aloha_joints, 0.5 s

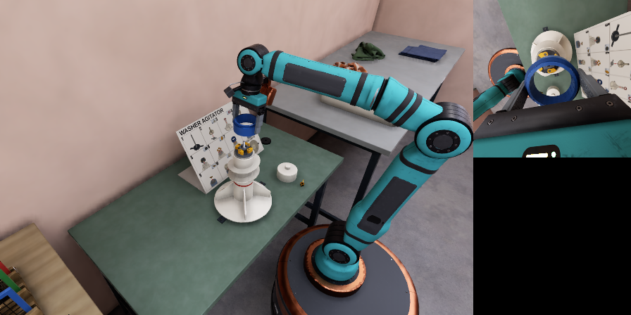R joints -7 -16 101 7 93 105, 484 83 373, 2 13 -99, 99 -13 0, 91. Base. Camera 28 799 921, 44 -63 -64, -82 -57 0
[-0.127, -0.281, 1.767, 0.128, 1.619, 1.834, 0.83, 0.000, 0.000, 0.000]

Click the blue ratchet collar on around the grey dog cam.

[-0.178, -0.292, 1.821, 0.135, 1.571, 1.878, 0.73, 0.000, 0.000, 0.000]
